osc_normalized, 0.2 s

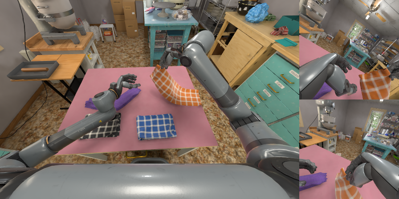R 591 -72 355, -1 41 -91, 98 16 6, 0, tips 16 46 121, 24 55 124, 6 55 124, -13 51 121. L 548 79 285, 40 -86 -32, -90 -43 0, 46, tips 16 -16 124, 26 -77 125, 6 -78 125, -15 -78 121. Base. Head 0 54. Camera 123 0 695, 58 0 -81, 0 -100 0

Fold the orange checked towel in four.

[0.011, -0.009, -0.001, 0.003, 0.007, 0.151, 1.00, 0.000, 0.000, 0.000, 0.000, 0.000, 0.000, 0.000, 0.000, 0.000, 0.000, 0.000, 0.000, 0.016, 0.002, 0.016, 0.001, 0.001, -0.033, 0.05, 0.000, 0.000, 0.000, 0.000, 0.000, 0.000, 0.000, 0.000, 0.000, 0.000, 0.000, 0.000, 0.000, 0.000, 0.000, 0.000, 0.000]
